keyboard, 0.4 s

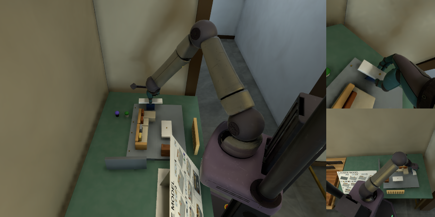R -42 801 934, -1 100 3, -3 -3 100, 31, tips 14 25 124, 24 70 125, 6 71 125, -10 43 56, -22 42 51. Base. Camera 889, 3 68 73, 100 -4 0

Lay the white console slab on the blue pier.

> d1 f8 x15
